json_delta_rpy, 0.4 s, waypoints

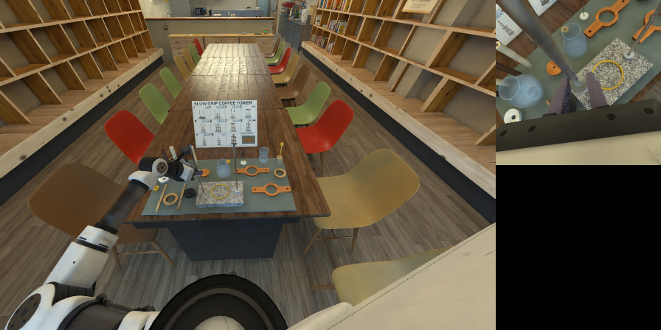R 815 -14 915, 43 -54 -72, -79 -62 0, 27. Base. Head -22 44. Camera 246 -30 1466, 66 -26 -70, -37 -93 0

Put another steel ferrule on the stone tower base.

{"arm": {"position": {"x": -0.7, "y": 0.0, "z": -81.4}, "grip": 0.00}}
